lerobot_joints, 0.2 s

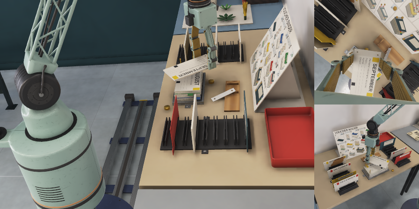R joints 57 28 114 0 37 -1, 391 -564 133, 0 -1 -100, -83 -56 0, 104. Torso joints 12. Camera -1107 -678 942, 81 19 -56, 13 -98 -13
{"j1.pos": 57.3, "j2.pos": 27.7, "j3.pos": 114.4, "j4.pos": -0.3, "j5.pos": 37.4, "j6.pos": -1.1, "grip.pos": 59, "t1.pos": 12.3}

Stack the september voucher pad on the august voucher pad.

{"j1.pos": 56.0, "j2.pos": 26.9, "j3.pos": 116.3, "j4.pos": 0.4, "j5.pos": 37.0, "j6.pos": -19.7, "grip.pos": 52, "t1.pos": 12.4}
